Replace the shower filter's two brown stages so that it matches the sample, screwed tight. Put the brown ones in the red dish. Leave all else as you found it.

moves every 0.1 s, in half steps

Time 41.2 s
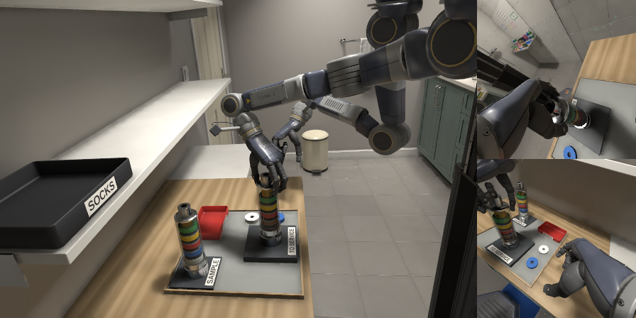C524 R532611494503591458400500493044t515507625i516587626m506544574r490540566l479539560e606588466 L511603437500600500434500575061t513491624i524415625m505416625r490457556l478458551e564534434

Lt502505500i500498500m501498500r500502506l501502505
L502500498500532500500t501502500r500500505l500501504
L502500500500578500500t500499500i500501500r500501503l500501503e564520510
L504498500500602500500t500498500r500500502l500500502
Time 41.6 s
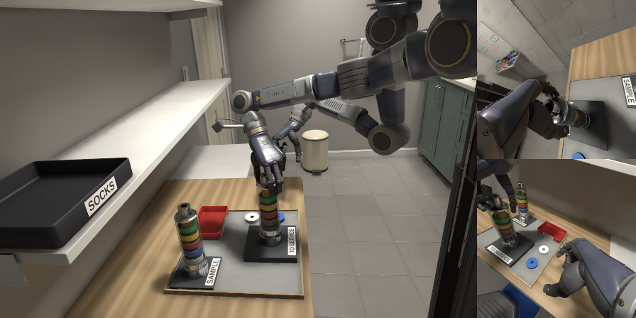C524 R532611494503591458400500493044t515507625i516587626m506544574r490540566l479539560e606588466 L511603437500600500466500594065t515494624i524414625m506414625r490459561l478460555e571536435

L506498498500608500500r500500502e608538500
L504500496500610502500r500500502l501500502
L502500496500610502500r500500502e610544476
L500498498500610500500r500500502l500500502
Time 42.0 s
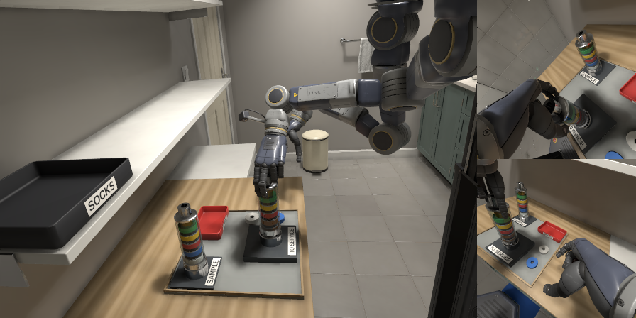C524 R532611494503591458400500493044t515507625i516587626m506544574r490540566l479539560e606587466 L511603437500600501548499588064t515493624i524414625m506414625r490459564l479460557e596545433

L502498498500608500500r500500502l500500502e590540460
L504500498500606502500
L502500496498602502500r500501501
L502500496498596502500e528548452
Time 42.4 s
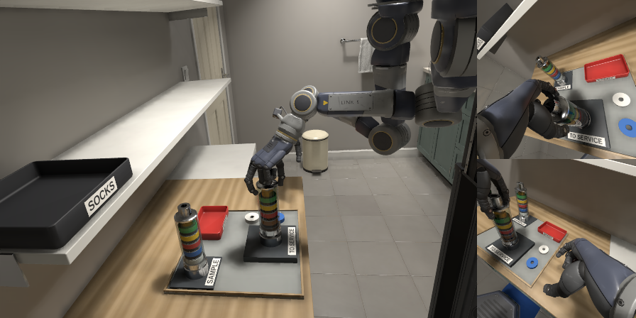C524 R532611494503591458400500493044t515507625i516587626m506544574r490540566l479539560e606588466 L512603437500600500596500527064t515493624i524414625m506414625r490460566l478460559e612554424

L502500498500594500500
L500498498500594500500e488552456
L502498498500594500500
L502500498500598500500
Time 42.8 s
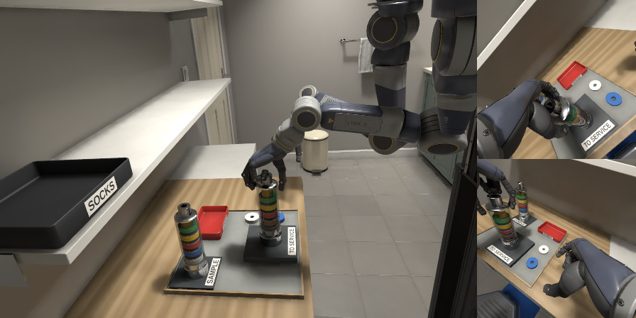C524 R532611494503591458400500493044t515507625i516587626m506544574r490540566l479539560e606587466 L511603436500600499594500466064t515493624i524414625m506414625r490460566l478460559e610566414

L502502498502604500500
L504502498502608498500e408536482
L504502498500610498500
L502500498500610498500e394498510
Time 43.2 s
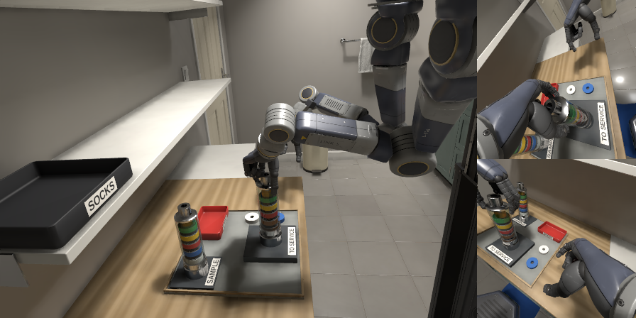C524 R532611494503591458400500493044t515507625i516587626m506544574r490540566l479539560e606587466 L511603437499600499530499405064t515493624i524414625m506414625r490460566l478460559e591574408

L502502498500610498500
L502500496500604498500t500497500i500504500m500503500e400478512
L502498494500566498500t500489500i500511500m500510500
L502498496502524498500t500490500i500504500m500504500
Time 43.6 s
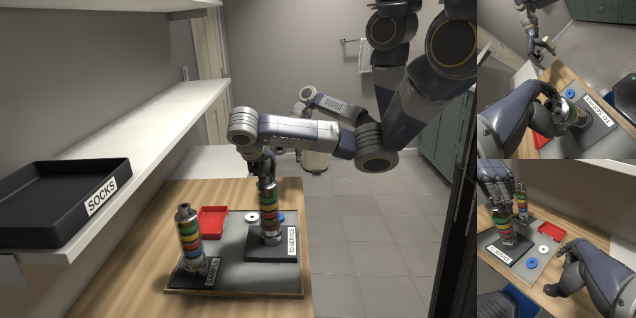C524 R532611494503591458400500493044t515507625i516587626m506544574r490540566l479539560e606587466 L511603437500600500470500405055t515489624i524418625m506419625r490460566l478460559e573571410

Lt501478497i499510499m500510498r500499498l501500498
L504498496500494500500t503464491i498517497m499516495r500500497
L504498498500456500500t504460489i498520497m499519495r500500497l501500497
L504498500500414500500t505459488i498523496m499522494r500500497e576516494
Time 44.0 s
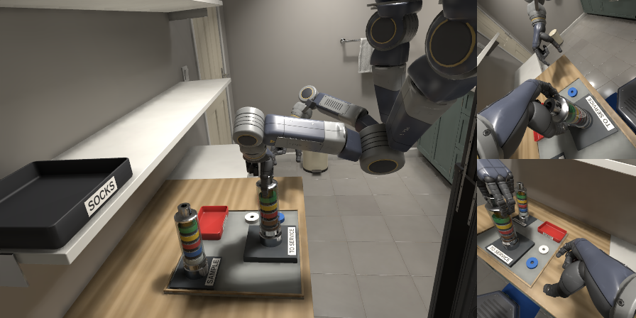C524 R532611494503591458400500493044t515507625i516587626m506544574r490540566l479539560e606587466 L511603436500600500492500400052t514486624i523419625m506419625r490460563l479460557e576572410

L504498498500396500500m500521494r500500497l500500498
L504500498500392500500t504458487r500500497l500500498e600510488
L502500500500390500500t504460488i499521496m500520495r500500497l500500498
L502500500500390500500t504463490i499520497m500518496l500499498e596480508
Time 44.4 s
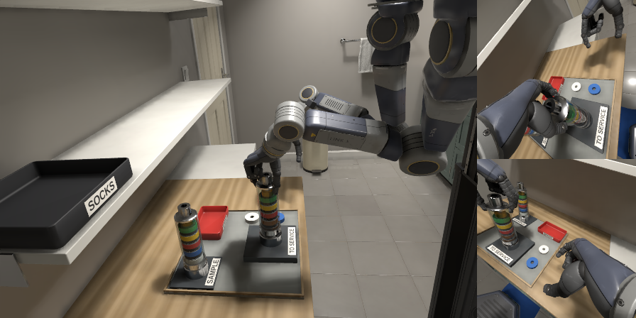C524 R532611494503591458400500493044t515507625i516587626m506544574r490540566l479539560e606587466 L511603436500600499568499427052t514486624i524419625m506419625r490460559l479460554e597574408

L502500498500394500500t504466491i499518497m500517496r500499497l500499498
L502500498500396500500t504469493i498516498m500515497l500499498
L502500500500398500500t504471494i498515498l500499498
L502500500498402500500t504472494m500514497r499499499
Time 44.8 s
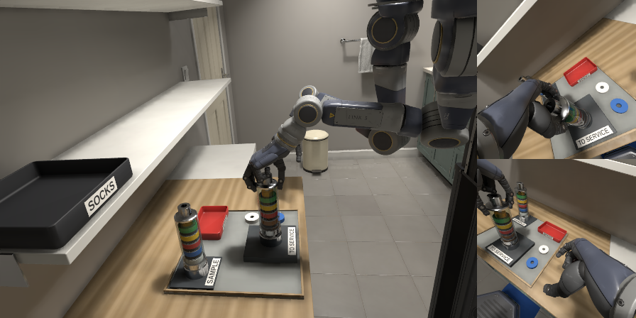C524 R532611494503591458400500493044t515507625i516587626m506544574r490540566l479539560e606587466 L512603436501600500600499496053t514487625i524419625m506419625r490459557l478459551e612563416

L502500500498404500500l500499499
L502500500500402500500r500498499
L500500498500400500500t504469493i498517498m499516496
L500500498498396500500t504467492i498518497m499517496
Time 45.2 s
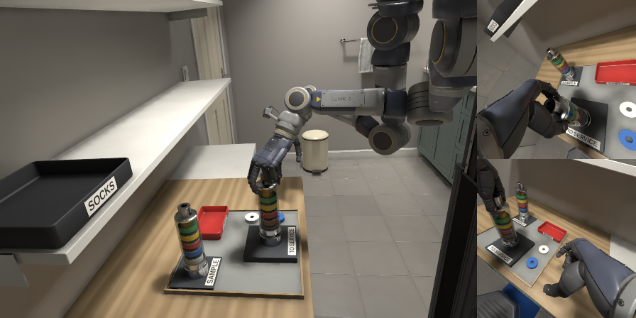C524 R532611494503591458400500493044t515507625i516587626m506544574r490540566l479539560e606587466 L512603437500600501576499565053t515487624i524419625m506419625r490457556l478458551e608553426

L500496498498408500500t504466492e432460542
L500492498500450500500
L500490496500486500500
hold
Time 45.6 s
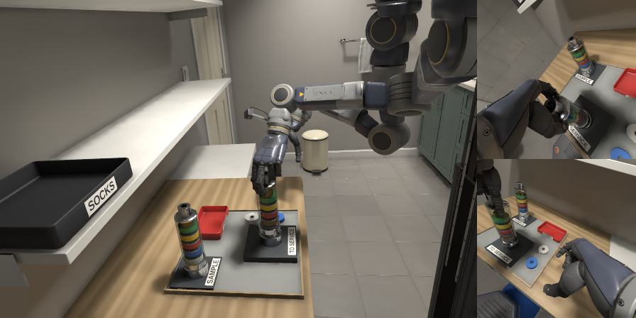C524 R532611494503591458400500493044t515507625i516587626m506544574r490540566l479539560e606587466 L511602437500600500551500586052t516487624i523419625m505420625r490457556l478458551e599548431

hold
hold
Lt501467492
L500494500
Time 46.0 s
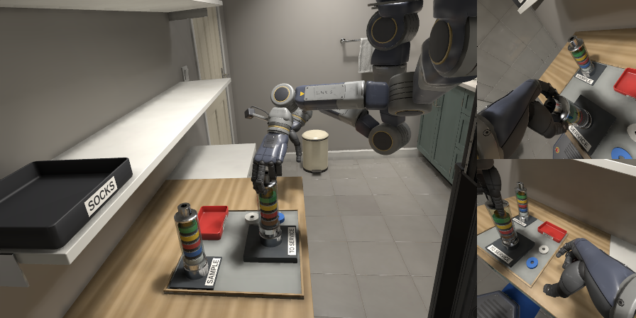C524 R532611494503591458400500493044t515507625i516587626m506544574r490540566l479539560e606587466 L511602437500600500551500586052t516487624i523419625m505420625r490457556l478458551e599548431

L500484498
L502468496500502500500
L504446498500506502500e508478510
L502430498500506502500e510470512
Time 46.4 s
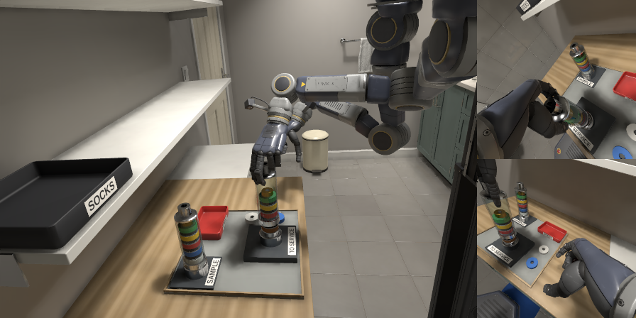C524 R532611494503591458400500493044t515507625i516587626m506544574r490540566l479539560e606587466 L511593437500600500554500584052t516487624i523419625m505420625r490457556l478458551e601545432

L502422498500506500500e506468514
L502422496500508500500e504468514
L502420496500508500500
L502422496500506500500
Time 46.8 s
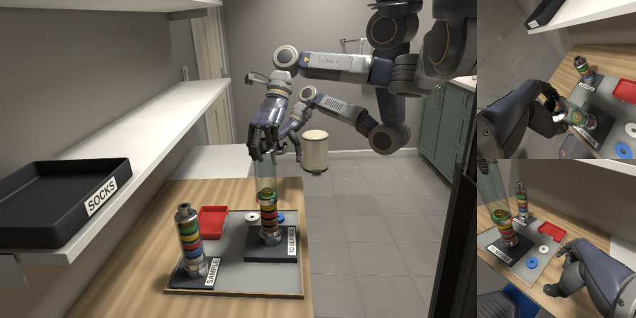C524 R532611494503591458400500493044t515507625i516587626m506544574r490540566l479539560e606588466 L511575437500600500558500581052t516487624i523419625m505420625r490457556l478458551e602538435

L502426498500506500500
L502434498500506500500t500467492m501515496e500468510
L502450496e498472508
L500468490e494482506
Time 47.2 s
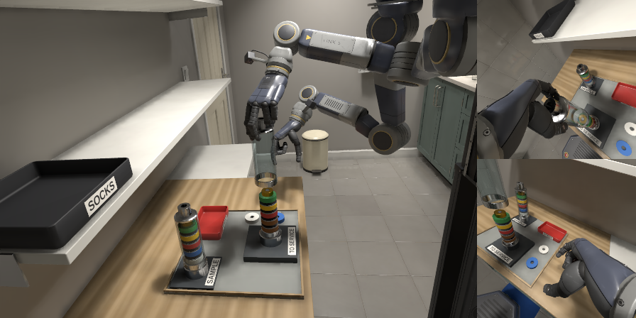C524 R532611494503591458400500493044t515507625i516587626m506544574r490540566l479539560e606587466 L511563436500600500561500579052t514487624i523419625m506420625r490457556l478458551e602532437

L492482470500502500500e498496502
L482492446500506500500e496504500
L472504422500508500500e488508500
L468512406500508500500e482512500
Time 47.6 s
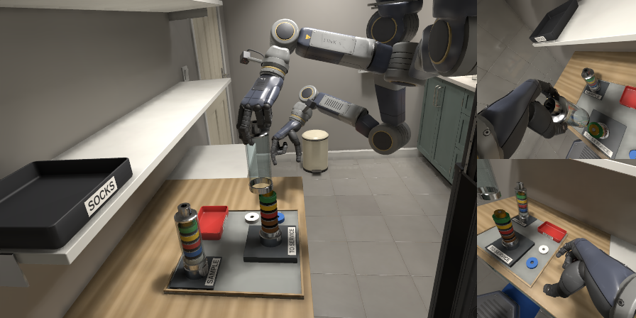C524 R532611494503591458400500493044t515507625i516587626m506544574r490540566l479539560e606587466 L506563423500600500565500576052t513487624i524419625m507419625r490457556l478458551e600532437

L468518402500508502500e478514500
L470528408500510502500t503468492i499517497e474518498
L472540416500510500500e472520498
L474552422500508500500e468528494
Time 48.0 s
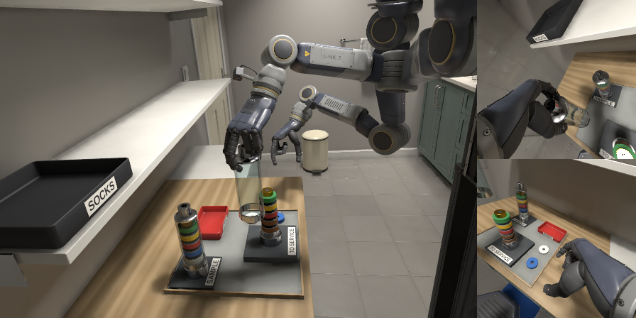C524 R532611494503591458400500493044t515507625i516587626m506544574r490540566l479539560e606587466 L499570404501600500570499572052t513487624i524420625m507420625r490457556l478458551e594535437

L476564426500508502500e470532490
L478570428500508502500t504467493i498516498e470534488
L478572430500508502500e466536486
L478572430500508502500
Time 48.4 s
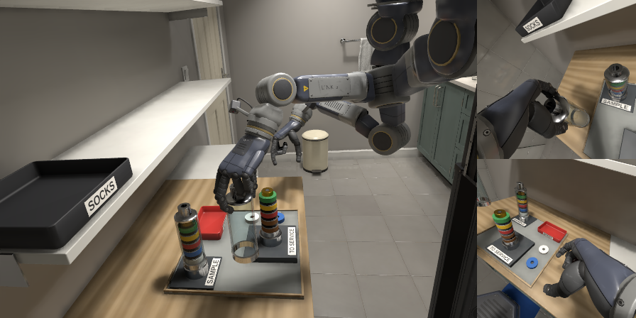C524 R532611494503591458400500493044t515507625i516587626m506544574r490540566l479539560e606588466 L494587388500600500574500567053t514487624i524419625m507420625r490457556l478458551e587543435

L478572430500508500500
L476572432500508500500t504468493
L476572432500508502500
L480570438500508502500
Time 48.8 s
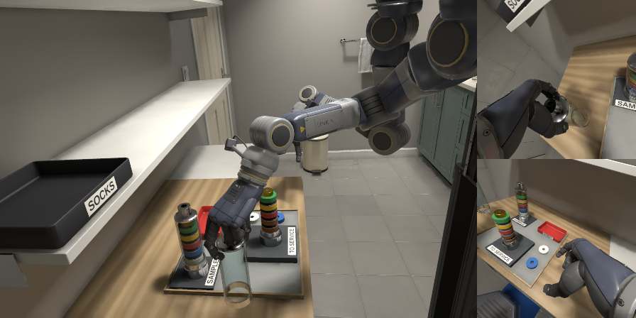C524 R532611494503591458400500493044t515507625i516587626m506544574r490540566l479539560e606588466 L488603373500600500578500562053t516487625i524419625m507420625r490457556l478458551e578553429

L488564454
L494558472500502500500e488526478
L498548488e496516484
L500538498e502512490
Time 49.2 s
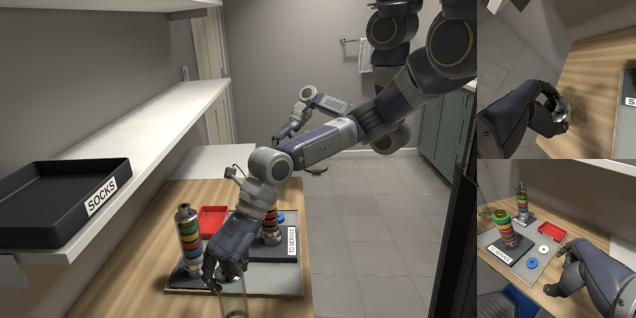C524 R532611494503591458400500493044t515507625i516587626m506544574r490540566l479539560e606587466 L487616368500600500579500561053t516487625i524419625m507420625r490457556l478458551e575559423

L502526500e502508494
L502516500e502506496
L502508500t502467492i498517497e500504498
L502504498e500502498
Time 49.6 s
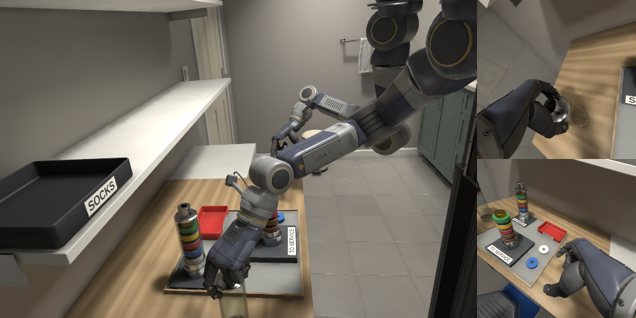C524 R532611494503591458400500493044t515507625i516587626m506544574r490540566l479539560e606587466 L487619368500600500579500561053t516487624i524419625m507420625r490457556l478458551e575561422

hold
L502500498
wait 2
L502500500500502500500t501479497i499511499m499510498
L502500500500504500500t500496500i500502500m500502500
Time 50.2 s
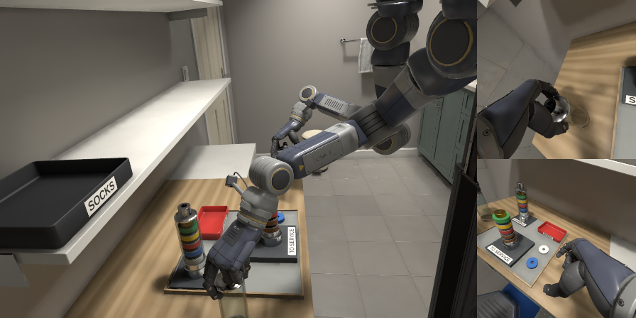C524 R532611494503591458400500493044t515507625i516587626m506544574r490540566l479539560e606587466 L487619368500600500580500560053t516487624i524419625m507420625r490457556l478458551e575561422

L502500498500504500500t500501500i500499500m500499500
Lt500502500i500497500m501497500
L504494498500502500500t500503500i500496500m500496500
L502484498500504500500t500507500i500494500m500494500r500501501l500501501
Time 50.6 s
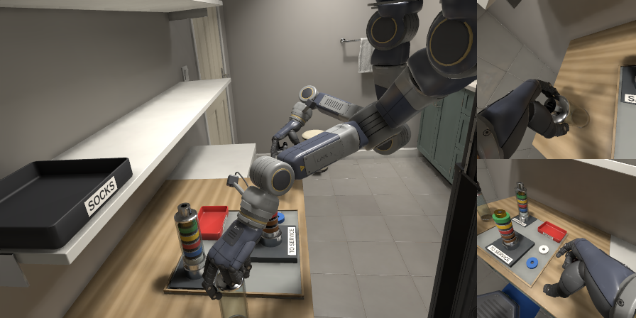C524 R532611494503591458400500493044t515507625i516587626m506544574r490540566l479539560e606587466 L487619368500600500581500558059t516490625i524416625m507417625r490457556l478458551e576562421

L502458498t500508500i500492500m500492500r500503503
L502432500t500505500i500496500m500496500r500502506l501502505
L502422502t499501500r500501504l501501503e486470522
L504424506500504500500t499496500i499504500m499505500r500500507l501502507e488470522
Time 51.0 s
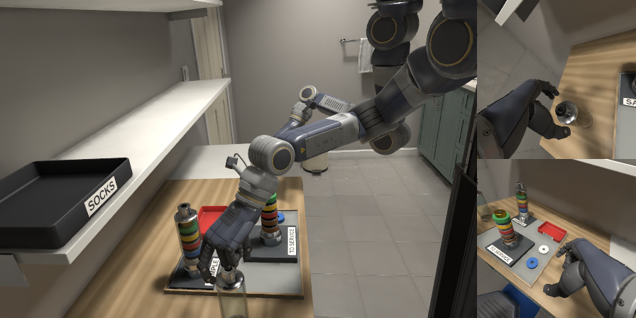C524 R532611494503591458400500493044t515507625i516587626m506544574r490540566l479539560e606587466 L487608368500600500582500557072t516497625i524410625m507410625r490460560l478460554e574558424

L510440520500512500500t499489500i500512500m499512500
L518462538500518500500t500489500i500512500
L524480556500526500500t500491500i500505500m500505500
L528492570500532500500t500497500i500503500m500502500
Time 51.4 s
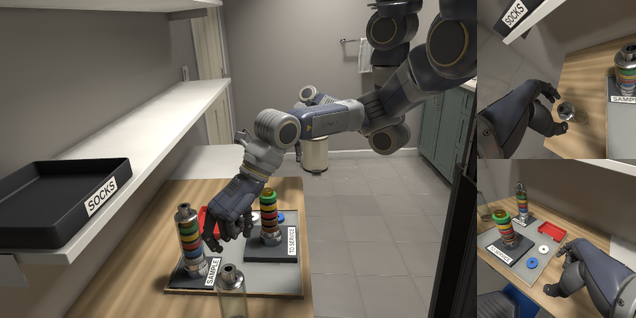C524 R532611494503591458400500493044t515507625i516587626m506544574r490540566l479539560e606587466 L490597377500600500589500546050t515486625i524421626m506421625r490460566l479461559e580556427

L530498574500534500500t500498500
L530498572502536500500t500496499i500505499m500504499e552504498
L528498572502536500500t500499500i500501500m500501500e548500498
L528498572500534500500
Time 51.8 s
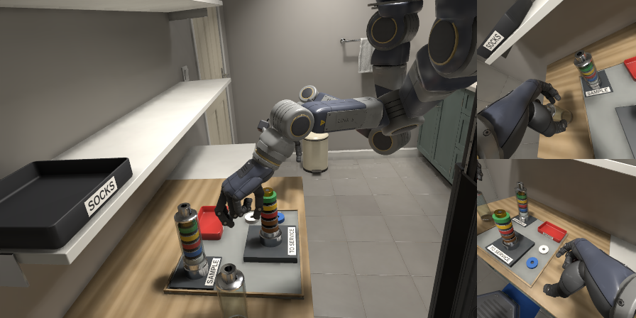C524 R532611494503591458400500493044t515507625i516587626m506544574r490540566l479539560e606587466 L496596394500600500598500520043t515482624i524424625m506424625r490460566l479461559e592557426

L530498574500534500500
L530498574502534500500
L528498572502534500500
L528498572500536500500
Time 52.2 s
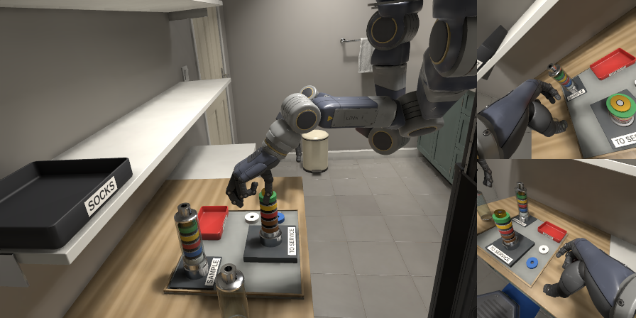C524 R532611494503591458400500493044t515507625i516587626m506544574r490540566l479539560e606587466 L502596411499600500600501494046t515484625i524423626m506423625r490460566l479461559e602558424

L530498572500536498500e524500494
L530496572500534498500e520496496
L528496574502534500500e518500494
L528498570502532500500e514502494
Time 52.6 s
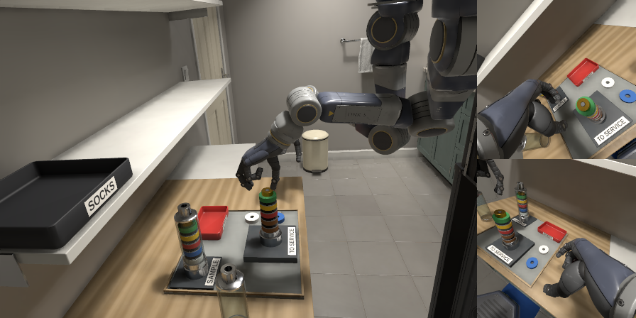C524 R532611494503591458400500493044t515507625i516587626m506544574r490540566l479539560e606587466 L508596427500600500594500467046t515484625i524423626m506423625r490460566l479461559e607558422

L522498554500526500500e508502496
L516498536500518500500e504500498
L510498516502510500500
L504498502
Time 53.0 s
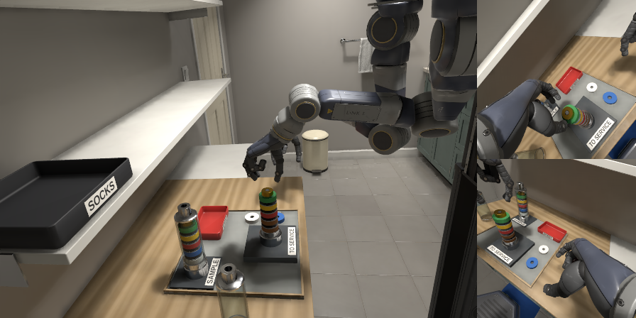C524 R532611494503591458400500493044t515507625i516587626m506544574r490540566l479539560e606587466 L511596437500600500588500453046t515484625i524423626m506423625r490460566l479461559e609559421

hold
hold
hold
L502508498t500499500i500501500
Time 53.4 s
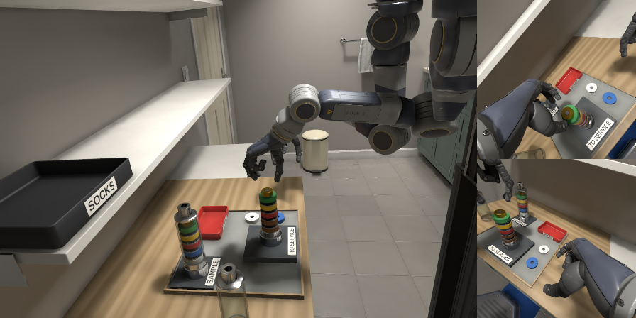C524 R532611494503591458400500493044t515507625i516587626m506544574r490540566l479539560e606587466 L511596437500600500588500453046t515484625i524423626m506423625r490460566l479461559e609559421

L502518498t501494499i499503499m500503499
L500528498t500498500i500502500m500502500
L500536498t500493499i500504500m500504500r500500499l500499499
L502534498t500501500i500500501m500500501r499500500l500499500
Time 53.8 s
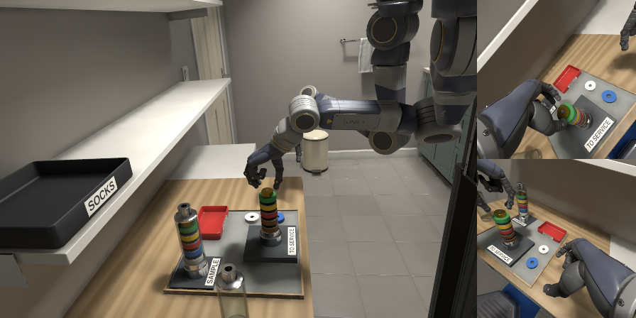C524 R532611494503591458400500493044t515507625i516587626m506544574r490540566l479539560e606587466 L511603437500600500588500453038t515479624i524426625m506426625r490460565l479461559e609561419

L502526498t500497500i500503500m500503500
L502516498t500492500i500505500m500510500r500500501l500500501
L502508498t500491500i500506500
Lt500496500i500506500m500505500
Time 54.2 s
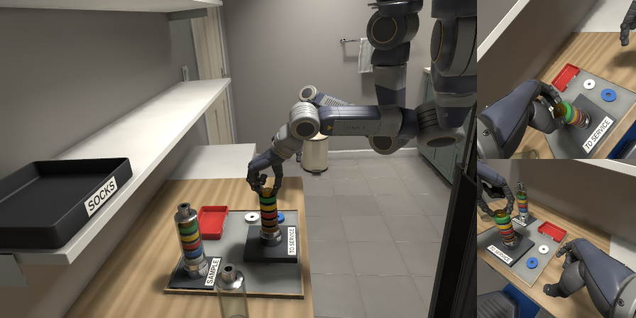C524 R532611494503591458400500493044t515507625i516587626m506544574r490540566l479539560e606587466 L511606437500600500588500453027t515475625i524431626m506433626r490460566l479461560e609563417

Lt500503500i500506500m501500500
Lt500492498i500504499m500505498r500500499
Lt502476493i499510497m500512495r500500497l500500498
Lt503470489i498512495m499515494l501500497
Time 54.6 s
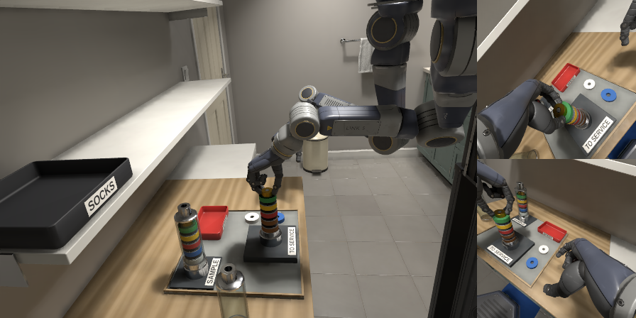C524 R532611494503591458400500493044t515507625i516587626m506544574r490540566l479539560e606587466 L511606437500600500588500453024t515474624i524435625m506435625r490460565l478461559e609563417

Lt503471490i498511496m499513495r500500497
Lm499514495r500500497l501499497
Lt502473491i498512497r500500497
Lt502474491i498511497m500513495r500500497l500500498
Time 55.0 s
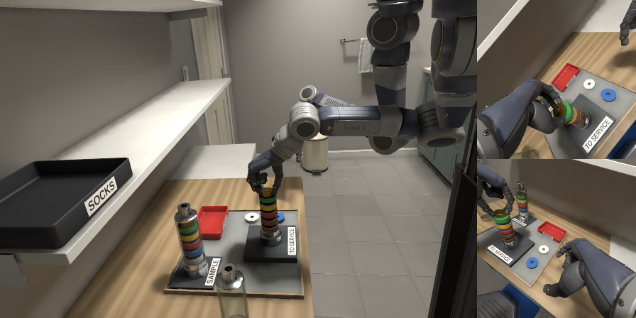C524 R532611494503591458400500493044t515507625i516587626m506544574r490540566l479539560e606587466 L511606437500600500588500453023t515473624i524435625m505435625r490460561l479460555e610563417

Lt502476492m500512495r500500497l500500498
Lt502478493i499509497m501511496l500500498
L500500498t502479494i499508498m501510497r500499497l500499498
Lt502480494l500499498
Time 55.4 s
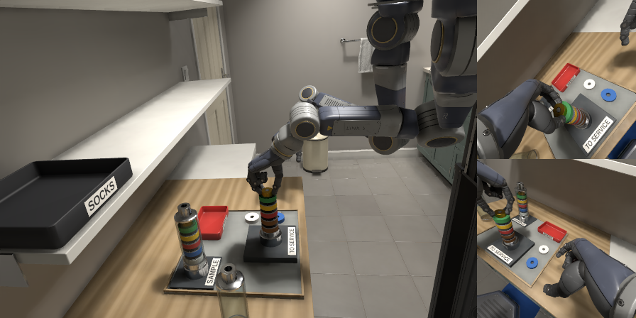C524 R532611494503591458400500493044t515507625i516587626m506544574r490540566l479539560e606587466 L511606437500600500588500453024t515473624i524435625m506435625r491459558l479459553e609563417

hold
Lt501478493i499509497m499511495r499499499l500499499
Lt501476492m499512495l500499499
L500500498500480500500i498510497r499499499
L500500498500446500500t502474491m500512495r500498499
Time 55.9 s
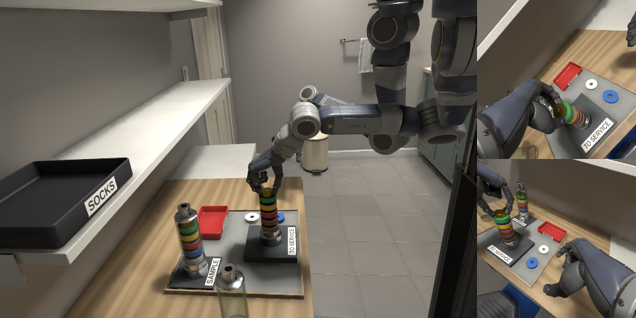C524 R532611494503591458400500493044t515507625i516587626m506544574r490540566l479539560e606587466 L511606437500600500593500464024t515473624i524435625m506435625r490458556l478458551e610562418

L500500496500422500500t503473491i498510497
L502500498500416500500
L502500498500418500500i498511497m500513495
L500500498500418500500
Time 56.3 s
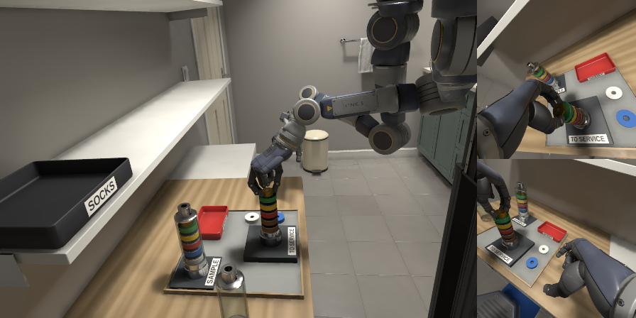C524 R532611494503591458400500493044t515507625i516587626m506544574r490540566l479539560e606587466 L511606437500600501598500518023t514473624i524435625m506435625r490457556l478458551e614548427

L500500498500414500500
L500498498498408500500t504475491i498510497m499513495
L500500498498402500500
L500500498500398500500t505476492e412474532
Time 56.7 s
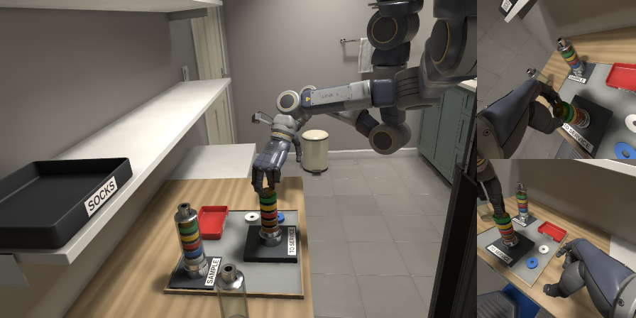C524 R532611494503591458400500493044t515507625i516587626m506544574r490540566l479539560e606587466 L511606437500600500557500582023t514473624i523435625m506434625r490457556l478458551e603545432

L500498496502396500500
L500498496500394500500e386464522
L500498496500396498500
L500498496502396498500
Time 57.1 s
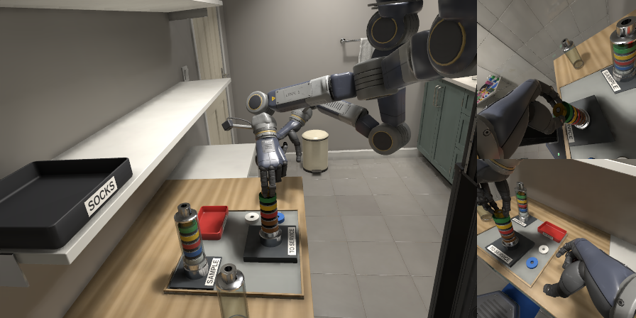C524 R532611494503591458400500493044t515507625i516587626m506544574r490540566l479539560e606587466 L511606437500600500481500598024t514473624i523435625m506434625r490457556l478458551e580538436

L500498496502396500500e390468490
L500498496500408500500t503484496i499507498m500508497
L500498496502448500500t501496499i500502499m500502499
Lt500501500i500499500m500499500
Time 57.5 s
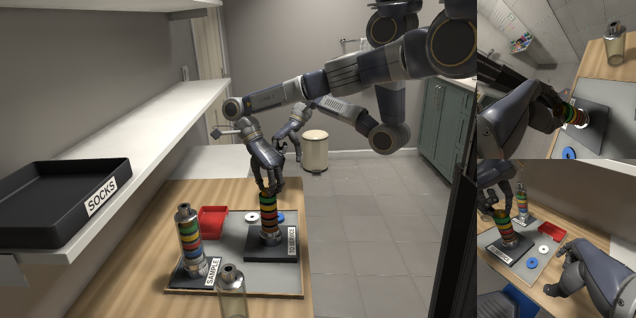C524 R532611494503591458400500493044t515507625i516587626m506544574r490540566l479539560e606587466 L511606437499600500435500576025t513474624i524434625m506433625r490457556l478458551e564533434

Lt501502500i500498500m500498500
Lt501503500i500497500m500497500
L500500498500500498500t501505500i500495500m500495500r500501501l500500501
Lt501505500i500495500m500494500r500502504l501502503
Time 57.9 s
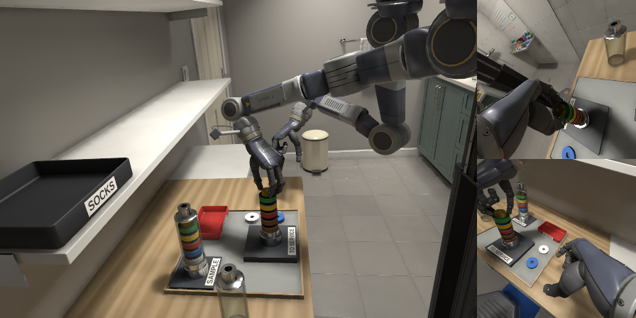C524 R532611494503591458400500493044t515507625i516587626m506544574r490540566l479539560e606587466 L511606437500600500435500576032t514477624i524431625m506430626r490457556l478458551e563533434

Li500496500m501496500r500501503l501503504
L504498498500514500500m501499500r500501506l500501504
L504498498500556500500l500501502e546508512
L504500498500592502500r500500502l500500502
